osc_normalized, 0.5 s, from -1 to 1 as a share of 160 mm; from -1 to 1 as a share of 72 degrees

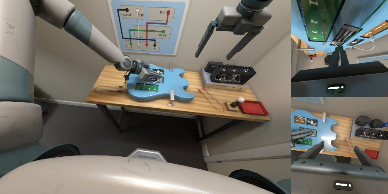R 577 -246 282, 21 0 -98, 0 -100 0, 128. L 622 -16 90, 41 -70 -59, 87 50 0, 8. Base. Camera 128 7 535, 57 7 -82, 12 -99 0

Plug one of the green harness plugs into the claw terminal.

[-0.004, 0.005, 0.003, 0.000, 0.000, 0.000, -1.00, -0.003, 0.001, -0.083, -0.029, -0.021, -0.003, 1.00, 0.000, 0.000, 0.000]
